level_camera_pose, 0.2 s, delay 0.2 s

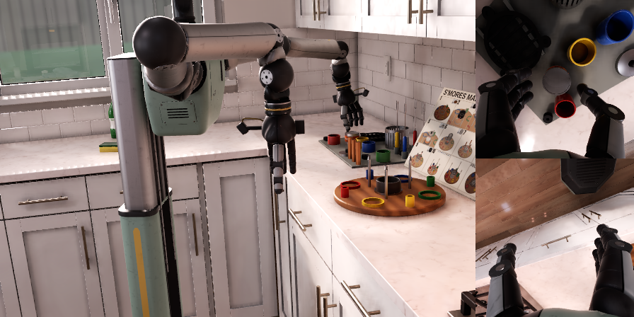R 75 380 1251, 0 100 0, 15 0 99, 126, tips 0 -75 145, 23 74 147, 0 74 147, -23 74 147. L 433 486 2264, 18 98 -9, -53 2 -85, 73, tips 0 46 145, 23 -44 146, 0 -44 147, -23 -44 147. Base. Camera 573, -2 26 97, 100 7 0
R519595563500600500515500599126t500500500i500500500m500500500r500500500 L608622816518598491447502415073t500500500i500500500m500500500r500500500 B500500500

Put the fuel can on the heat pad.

L608627815518598491447502415073
